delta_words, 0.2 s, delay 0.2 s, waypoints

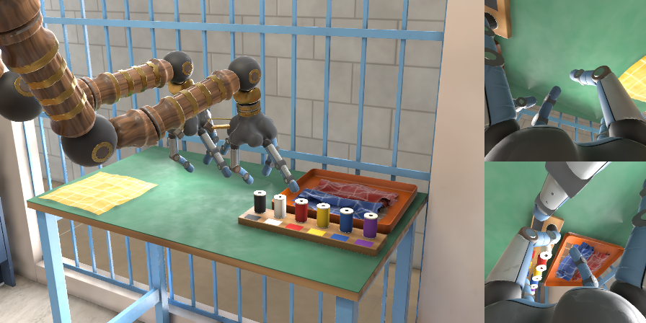R 28 518 1379, 10 98 17, 78 -19 59, 34, tips 0 -27 179, 146 0 157, 0 26 179, -146 0 157. L -135 517 1474, 13 98 15, -79 19 -59, 34, tips 0 26 179, 146 0 158, 0 -27 179, -146 0 157. Base. Camera 618, -1 33 94, 100 2 0

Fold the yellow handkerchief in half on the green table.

R right 0 tipaway 0 close 1t500501500i500500500m500500500r500500500 L right 1 down 1 tipaway 0 open 1t500500500i500500500m500500500r501500501 B455558501
